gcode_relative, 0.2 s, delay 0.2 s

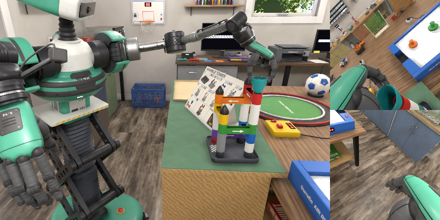R 561 -349 1074, -8 33 -94, 85 -47 -24, 96, tips 15 -12 123, 21 106 124, 4 106 125, -13 107 122, -28 104 102. L 683 383 1117, 1 0 -100, -86 -51 -1, 48, tips 14 -13 124, 24 -76 125, 6 -78 125, -10 -43 56, -22 -42 51. Base. Camera 944 -488 1338, -59 71 -38, 77 64 0

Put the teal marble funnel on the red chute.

T2 G91 G1 X0.0 Y0.2 Z-5.2 A0.0 B0.0 C0.0 S33.8
